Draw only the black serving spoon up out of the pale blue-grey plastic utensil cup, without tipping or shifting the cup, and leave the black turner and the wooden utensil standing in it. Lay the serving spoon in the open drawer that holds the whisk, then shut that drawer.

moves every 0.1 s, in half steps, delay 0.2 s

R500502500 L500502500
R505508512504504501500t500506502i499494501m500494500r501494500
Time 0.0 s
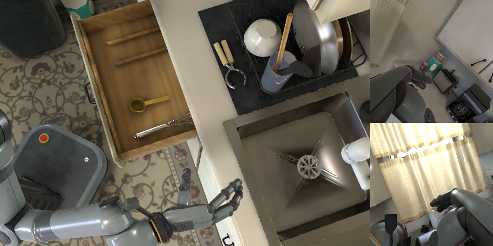C575 R513719279540544581591470471096t517487622i529606624m506607625r482607621e393755256 L387707448593534484488488402096t517513622i529394624m506393625r482393621e255711412

R514516528507510504500t500511502i499489501m500488500r501488500
R524524547511516505500t500512501i499489501m500488500r501488500
R531530561515520506500t500512500i499488500m500488500r501489500
R536534572519524509500t500510500i499488500m500488500r501488500
R539536579520526509500t500511500i499489500m500488500r501488500
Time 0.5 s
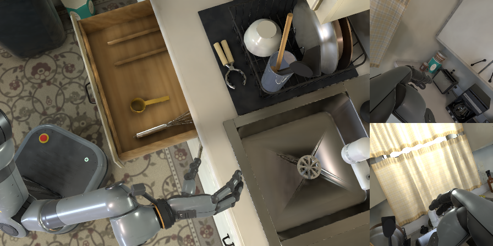C575 R517722286546539579589475461080t517499624i528594625m506595625r483595621e394758261 L387707448593534484488488402096t517513622i529394624m506393625r482393621e255711412

R542538584520528509500t500503500i500499500m500499500r501494500
R541540586520528509500t500511500i500497500m500499500r500496500
R541540586520528509500t500501500i500497500m500497500r500498500
R541538586520528509500t500503500r500497500
R541538586520526509500t500501500i500497500m500495500e520490616
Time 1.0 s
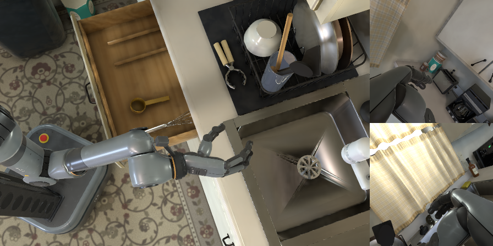C575 R528731307563529572577492436057t517512624i527584625m506586625r484583621e401770293 L387707448593534484488488402096t517513622i529394624m506393625r482393621e255711412

R541540586520528509500t500510499i500495500m500499500e519486585
R542538584520528509500t500501500i500499500m500498500e522484571
R542536584520528509500t500505500i500497500m500497500e527480566
R542536582519526509500t500496500i500502500m500499500e533478551
R543534578519524509500e541478536
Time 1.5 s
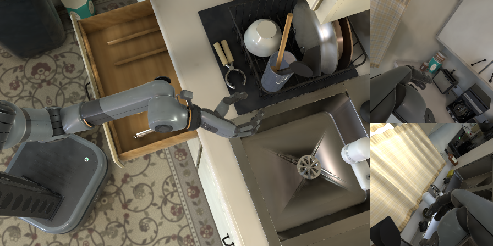C575 R540740329578521559558512419047t517517624i526579625m506581625r484580621e406768322 L387707448593534484488488402096t517513622i529394624m506393625r482393621e255711412

R541530569515522506500e542476539
R538526554511518505500e539474542
R537520544510512502500
R533514533506506501500
R523510518
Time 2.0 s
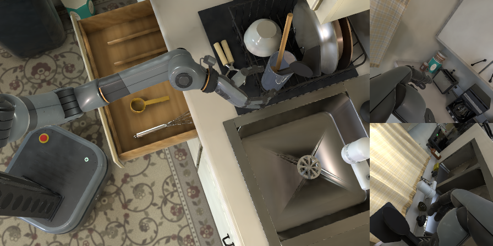C575 R552748347587519545539527412050t517514624i527580625m506580625r484580621e415762334 L387707448593534484488488402096t517513622i529394624m506393625r482393621e255711412

R509506506502502500500
hold
hold
R500502500
hold
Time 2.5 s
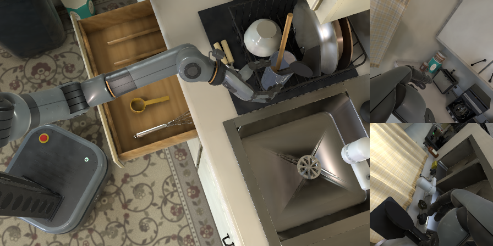C575 R556749350588518543537529412050t517513624i527580625m506580625r484580621e420759336 L387707448593534484488488402096t517513622i529394624m506393625r482393621e255711412

hold
R502504500
hold
R500504500
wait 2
R516504502t500504500i500497500m500496500r500497500
R532508505t500509500i499491500m500491500r501491500
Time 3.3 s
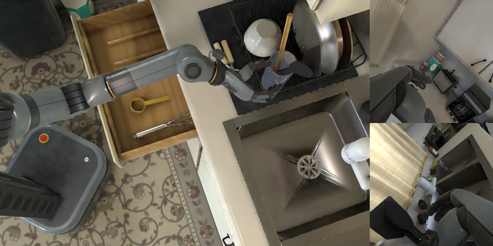C575 R556750350588518543537529412050t517513624i527580625m506580625r484580621e420759336 L387707448593534484488488402096t517513622i529394624m506393625r482393621e255711412

R541508510t500502500i500499500m500499500r501494500
R542510512500500498500t500506499i500497499m500499499r501494500
R539508516t500502500i500496500m500496500
R533510516t500504500m500495500r500496500
R528508513t500503500m500496500
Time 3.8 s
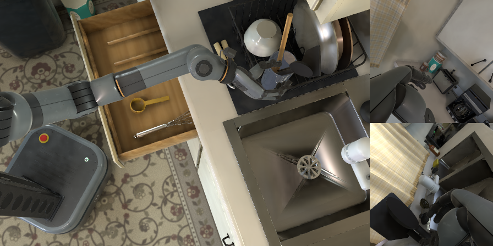C575 R564751351588518543537529412041t517519623i526576625m506576625r485573621e428756336 L387707448593534484488488402096t517513622i529394624m506393625r482393621e255711412

R520506509t500501500i500499500m500499500
R511504505t500505499i500497499m500498499
Rt500501500i500498500m500498500
Rt500501500i500498500m500499500
Rt500505499i500496499m500499500
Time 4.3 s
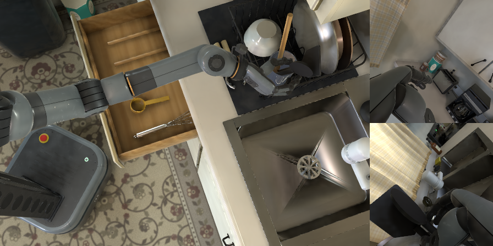C575 R571752354589517543537529412031t517523623i526570625m506571624r485569621e434752336 L387707448593534484488488402096t517513622i529394624m506393625r482393621e255711412

Rt500500501i500499500m500500501
Rt500504500i500498500m500499500
Rt500502501i500497501m500495500r500494500
Rt500504500i500496500
Rt500503500i500495500m500495500r501494500
Rt500504500i499494500m500495500r501494500
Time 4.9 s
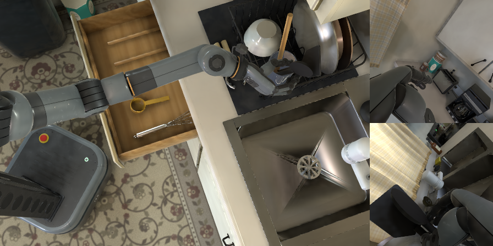C575 R571752354589517543537529412023t517528623i525566625m506568625r486568621e434752336 L387707448593534484488488402096t517513622i529394624m506393625r482393621e255711412

Rt500504500m500495500r501494500
Rt500504500i499495500m500495500r501494500
Rt500504500i499494500m500495500r501494500
Rt500499500i500499500m500495500r500499499
Rt500504499i500498499m500500499r500498499
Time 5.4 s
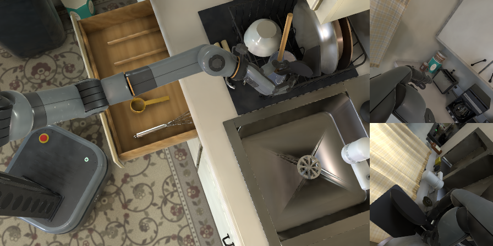C575 R571752354589517543537529412011t517532624i525559625m506560625r486559622e434752336 L387707448593534484488488402096t517513622i529394624m506393625r482393621e255711412

Rt501510497i500496498m500500499r500497499
Rt501515496i500494498m500499499r500499500
Rm500497499r500498499
R498498501499500498500i499493497r500497499
R493490504495500495500m500496498
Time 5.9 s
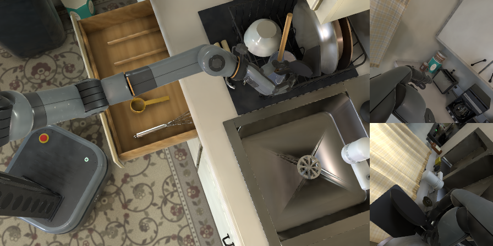C575 R571752354589517543537529412009t517533624i524557625m506559624r487557622e434752336 L387707448593534484488488402096t517513622i529394624m506393625r482393621e255711412

R490480506494502492500r500497499
R491474504494502492500
R494468501495502495500
R499462496
R506452491501498502500
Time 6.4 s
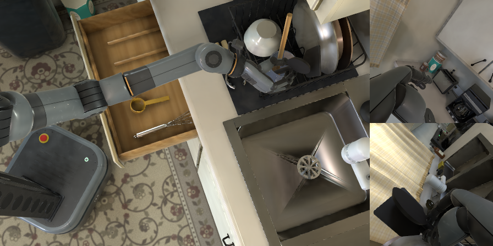C575 R569748355590515542538523410008t517533624i524557624m506558624r487557621e433753335 L387707448593534484488488402096t517513622i529394624m506393625r482393621e255711412

R512444484505498505500
R513432480507498506500
R509426478507500504500
R506420477506502501500
R500418475504502499500
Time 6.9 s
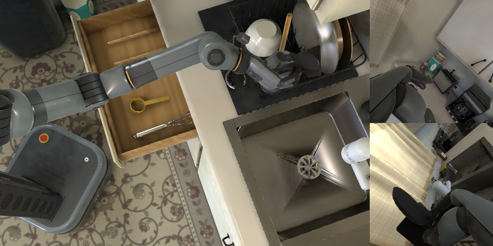C575 R571734352589516543538526411008t517533624i524557624m506558624r487557621e435749339 L387707448593534484488488402096t517513622i529394624m506393625r482393621e255711412

R493424476
R488430472
R484446474498500501500
R479460475497498503500
R482474481497498503500
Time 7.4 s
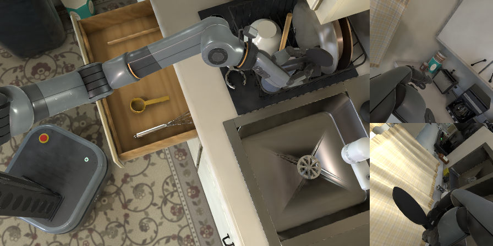C575 R570712345589515543537529412008t517533624i524557624m506558624r487557621e439743343 L387707448593534484488488402096t517513622i529394624m506393625r482393621e255711412

R492490492
hold
hold
R481512502497496497500
R460520505492488492500
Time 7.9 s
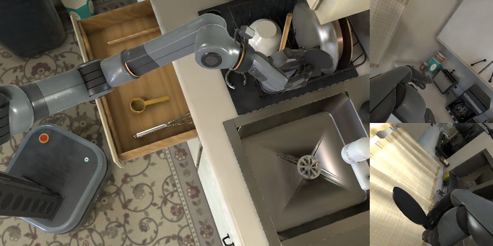C575 R566706341588518543538528412008t517533624i524557624m506558624r487557621e439742344 L387707448593534484488488402096t517513622i529394624m506393625r482393621e255711412

R442528509487482487500
R432532509485480486500
R425536511483478486500e435562454
R423536511481476483500e440568416
R422538510480474481500e444568382
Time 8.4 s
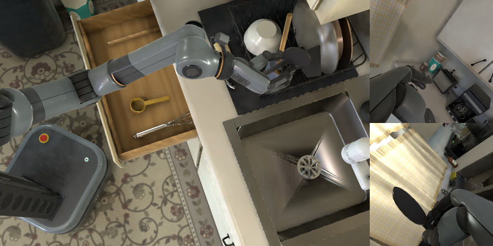C575 R555711344584515552550517415008t517533624i524557624m506558624r487557621e428753341 L387707448593534484488488402096t517513622i529394624m506393625r482393621e255711412

R422538510480474481500e450556363
R421538512481474483500e457536354
R419538514479474483500e452520363
R418538515479474483500e445508394
R418540517479472483500
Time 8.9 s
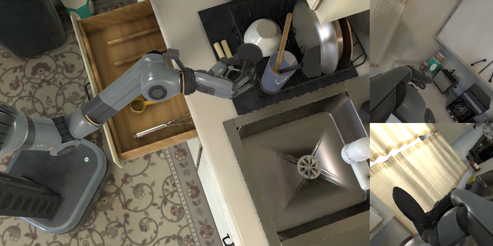C575 R533721348572514567569492428008t517533624i524557624m506558624r487557621e411769310 L387707448593534484487488402096t517513622i529394624m506393625r482393621e255711412

R420540516479472483500
R421542514479472483500
R421544514479472483500
R422544516481474483500
R422548516481472485500
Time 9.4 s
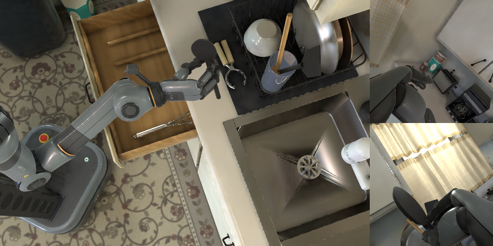C575 R510731353557519580581468451008t517533624i524557624m506558624r487557621e392769289 L387707448593534484488488402096t517513622i529394624m506393625r482393621e255711412

R422552518479472485500
R422554516479472483500
R422558516479470483500
R424562519479470485500
R426566519480470487500e486470445
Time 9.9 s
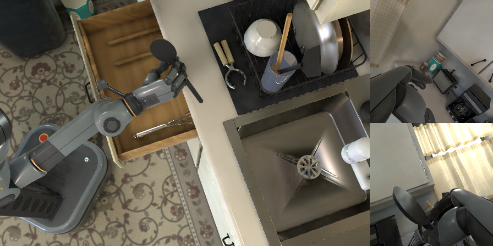C575 R488744358539528588583449479008t517533624i524557624m506558624r487557621e374763278 L387707448593534484488488402096t517513622i529394624m506393625r482393621e255711412

R430568518480470487500e500470438
R434572519479470485500e513472437
R438574518481470485500e521478447
R442576519481470485500e527484457
R447580522481470485500
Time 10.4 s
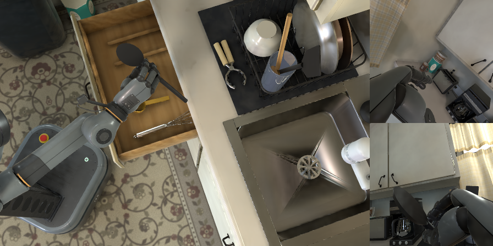C575 R467761363520540589577437511008t517533624i524557624m506558624r487557621e369756267 L387707448593534484488488402096t517513622i529394624m506393625r482393621e255711412

R453582524481470485500
R461582524481470485500
R470582524481472485500t502513496i500494498m500498499
R478578524481472483500
R486576523481472483500
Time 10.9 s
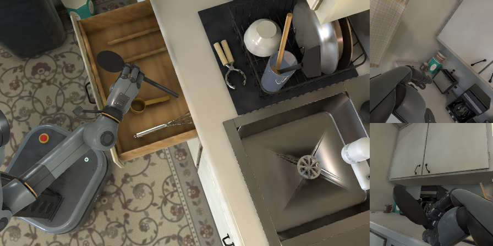C575 R453782368503554584560432541008t517533624i524557624m506558624r487557621e377755260 L386707448593534484488488402096t517513622i529394624m506393625r482393621e255711412

R494576525481472483500
R500576525484472482500
R504574526484472482500
R509570525484472482500
R510568525484474480500
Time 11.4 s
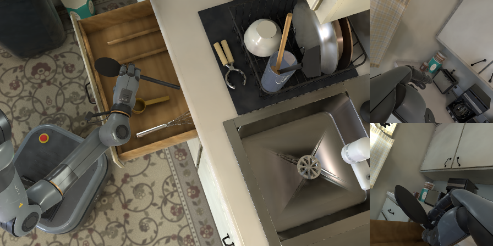C575 R449803374492567574535433565008t518534623i524557625m506558624r487557621e395759262 L387707448593534484488488402096t517513622i529394624m506393625r482393621e255711412

R514568526484474480500
R512566526484474480500
R513564524485474478500e554504542
R513562522485476478500
R511560521487476478500
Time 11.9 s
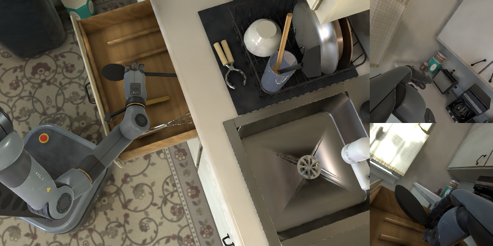C575 R453822381489579561504439579008t518534623i524557625m506558624r487557621e413761272 L387707448593534484488488402096t517513622i529394624m506393625r482393621e255711412

R508554516488478481500
R505548514490482483500t500512496
R504544511492486484500
R504542509493490486500
R501536506496494491500
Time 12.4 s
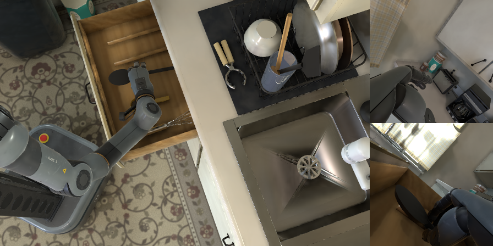C575 R456838385493587549476451584008t518534623i524557625m506559624r487557621e423763286 L387707448593534484488488402096t517513622i529394624m506393625r482393621e255711412

R501528504497496493500
R500516502
hold
hold
hold
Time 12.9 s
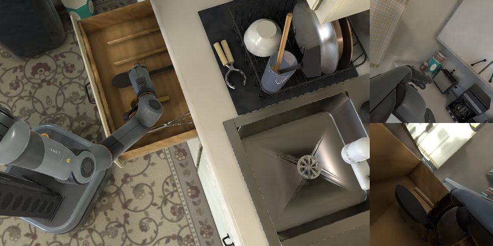C575 R456845386498589546467456584008t517534623i524557625m506559624r487557621e425764293 L387707448593534484488488402096t517513622i529394624m506393625r482393621e255711412

R502512500
R500518500
R500514500
hold
hold
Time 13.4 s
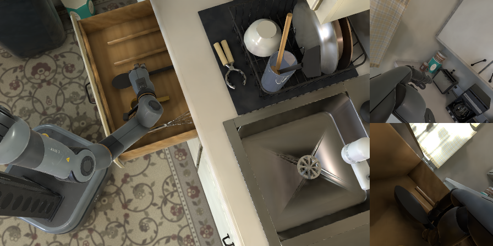C575 R456847386498589546467456584007t517535623i524558625m506559624r487557621e424764294 L387707448593534484488488402096t517513622i529394624m506393625r482393621e255711412

hold
R502512500t500508498i500494498m500497499r500498499
Rt500503500i500498500m500499500r500499500
Rt500499500i500501500m500501500r500501500
Rt500498500m500501500r500501500
Rt500497500i500501499m500502499r500502500
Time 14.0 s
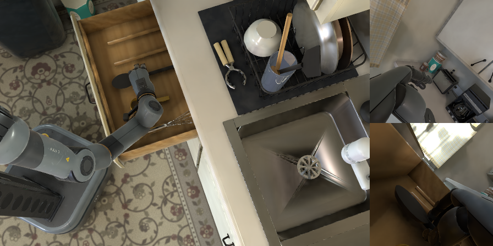C575 R456847386498589546467456584008t517535623i525559625m506560625r486558621e424764294 L386707447593534484488488402096t517513622i529394624m506393625r482393621e255711412

R500508502t500496500i500501499r500502500
R500504502t500491501i501506500m500505500r499507500
R500500500t500486501i501511499m500508500r499509499
Rt500484501i501509500r499509499
Rt500485501i500504500m500504500r500505500
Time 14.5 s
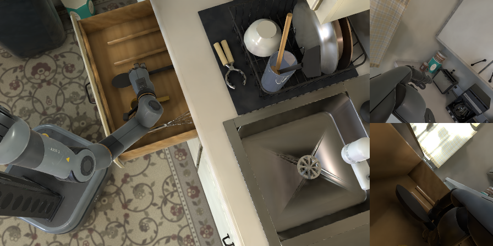C575 R456847386498589546467456584013t517534622i525562625m506563624r486562622e424764294 L387707448593534484488488402096t517513622i529394624m506393625r482393621e255711412

Rt500487501r500502500
Rt500488501
R503506497t500488502
R501492496
R499472494500502498500t499489502
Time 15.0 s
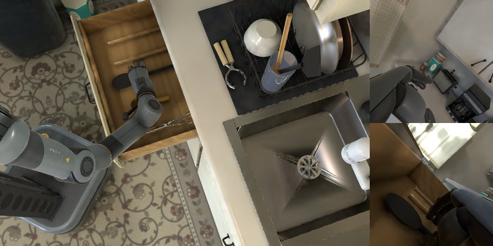C575 R456846387498589546467456584030t517524622i526570625m506570624r485570621e424764293 L386707448593534484488488402096t517513622i529394624m506393625r482393621e255711412

R491452487503502497500t499496501
R480436479505504495500t500507500
R465428467506506491500t500510499
R453428456507508489500
R443434447509510488500e435472400
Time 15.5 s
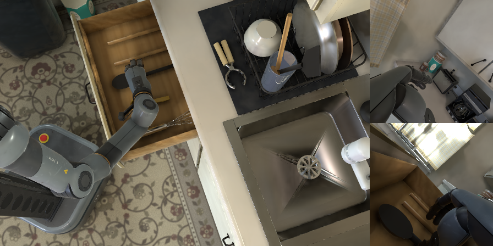C575 R454836384501588547468456584039t516515624i526570625m506570624r485570621e424761281 L387707448593534484487488402096t517513622i529394624m506393625r482393621e255711412

R435438443510512486500t500502500e415470408
R433442443510512486500
R432448441511512486500
R427464437512512484500
R425478435512512484500
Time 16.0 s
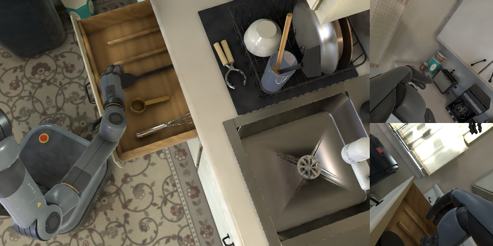C575 R438817371515584552470454584031t517523624i526570625m506570624r485570621e405754256 L387707448593534484488488402096t517513622i529394624m506393625r482393621e255711412

R426504433512514482500e346450490
R431532434513514480500e368454510
R445562439515514481500e407470521
R457582447514514483500e449492525
R477588458511512486500e489512520
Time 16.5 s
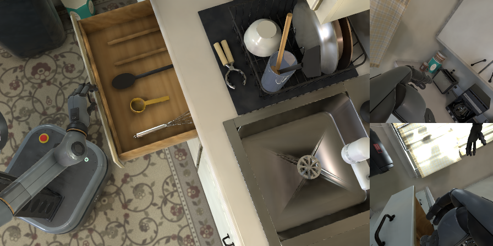C575 R418813353534574558472449581030t517524624i526570625m506570624r485570621e366743251 L386707448593534484488488402096t517513622i529394624m506393625r482393621e255711412

R491586467509510488500e515524516
R500578475509510490500e530528511
R504568482506508491500e533528510
R507556487504506493500e531522507
R506542491503504495500e526514504
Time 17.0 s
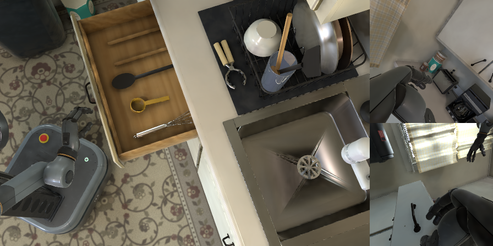C575 R413834342550561562474443578030t517524624i526570625m506570624r485570621e364748258 L387707448593534484488488402096t517513622i529394624m506393625r482393621e255711412

R503524495500502498500
hold
hold
hold
hold
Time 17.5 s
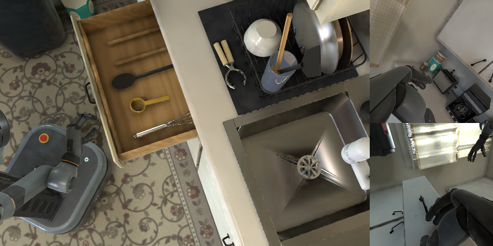C575 R414842340554557562474442577030t517524624i526570625m506570624r485570621e371753261 L387707448593534484488488402096t517513622i529394624m506393625r482393621e255711412

R500504500
R498504500
R498504500
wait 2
R515504506e511496488
R530504511e526500484
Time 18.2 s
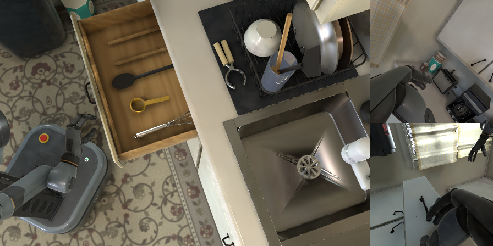C575 R414842340554557561474442577030t517524624i526570625m506570624r485570621e371753261 L387707448593534484488488402096t517513622i529394624m506393625r482393621e255711412

R540502514e535500484
R544502515e538500486
R559502518e545504490
R571502523e544508496
R582504526
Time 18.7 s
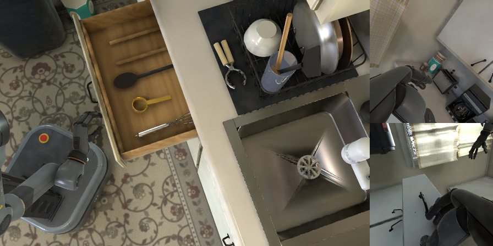C575 R421842342554557562473442577030t517524624i526570625m506570624r485570620e378754259 L386707448593534484488488402096t517513622i529394624m506393625r482393621e255711412

R588504529r500501501
R592502530
R588502529
R590504530
R590504530r500502501
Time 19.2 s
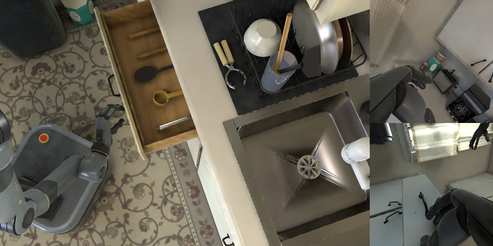C575 R441842349554557562473442577030t517523624i526570625m506570624r485570621e391759262 L386707448593534484488488402096t517513622i529394624m506393625r482393621e255711412

R590504530
R590504530
R592504530r500502501
R589504532500500502500
R585504531
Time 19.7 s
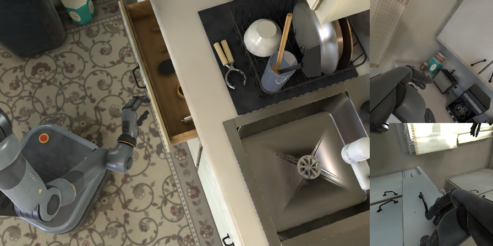C575 R463842357554557562473442577030t517523624i526570625m506570624r485570621e406762271 L386707448593534484488488402096t517513622i529394624m506393625r482393621e255711412

R580506527
R568506524
R557506522
R545506517r500503501
R534506512
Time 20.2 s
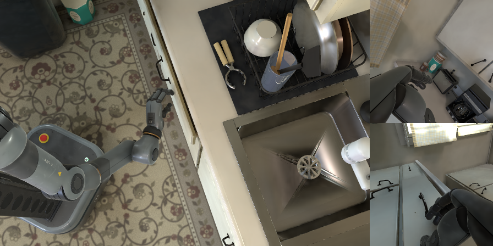C575 R484842363554557562473442577030t517523624i526570625m506570624r485570621e419764283 L386707448593534484488488402096t517513622i529394624m506393625r482393621e255711412

R520506509500500502500
hold
hold
hold
R490504498t500497500i500503500m500503500r499507501
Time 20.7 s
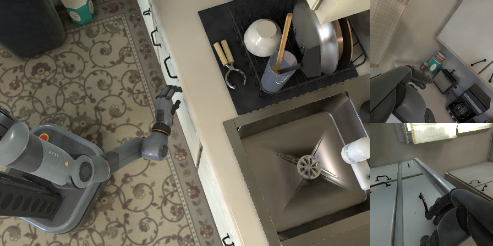C575 R490842365554557562473442577030t517523624i526570625m506570624r485569621e424763289 L386707448593534484488488402096t517513622i529394624m506393625r482393621e255711412

R471502491t500492500i501508500m500509500r499510501
R453496483t500486500i501513500m500514500r499513500
R443488478t500483500i502516500m500516500r499513500
R440480475i501512500m500512500r499511499
R442474478
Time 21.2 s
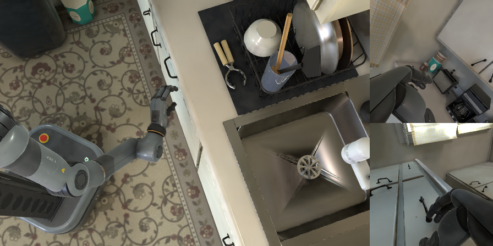C575 R484841364554558561474442577045t517517624i526577625m506578624r485579622e419763282 L387707448593534484488488402096t517513622i529394624m506393625r482393621e255711412

R447474479
R455476483i500501500
R464476487
R474480490
R485490494
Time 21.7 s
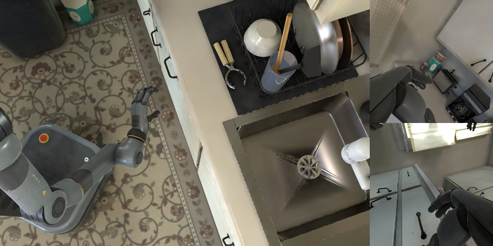C575 R469834358554558561474442577069t516504624i527589625m506590624r484590621e407760267 L387707448593534484488488402096t517513622i529394624m506393625r482393621e255711412

hold
R500504500
hold
R500504500500502500500
hold
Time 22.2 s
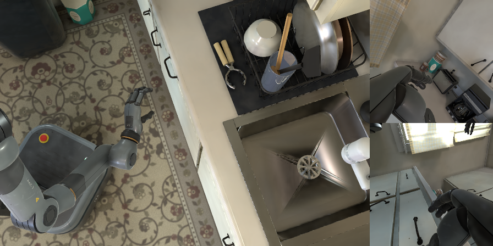C575 R465831357554558562474442577070t516504624i527589625m506590624r484590621e404758263 L387707448593534484488488402096t517513622i529394624m506393625r482393621e255711412

hold
hold
hold
hold
hold
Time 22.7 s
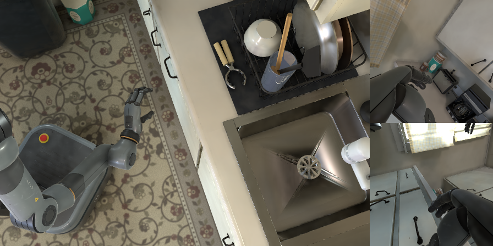C575 R465831357554558561474442577070t516504624i527589625m506590624r484590621e403759263 L386707448593534484488488402096t517513622i529394624m506393625r482393621e255711412

hold
hold
hold
hold
hold
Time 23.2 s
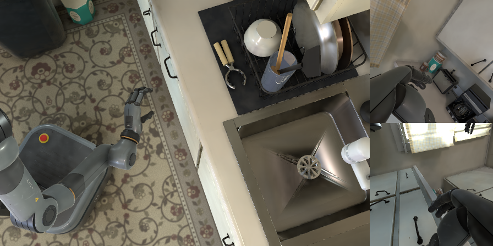C575 R465831357554558561474442577070t516504624i527589625m506590624r484590621e404758263 L387707448593534484488488402096t517513622i529394624m506393625r482393621e255711412

done
